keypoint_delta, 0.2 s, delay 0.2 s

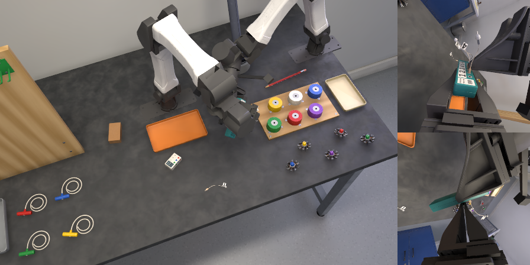R 63 901 569, 49 83 25, 44 -48 76, 4. L 58 922 586, -18 34 -92, -58 -79 -18, 29. Camera 1863, -5 87 50, 100 6 0

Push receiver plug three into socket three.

R500500500494507488507493511 L500500500505509502494493499
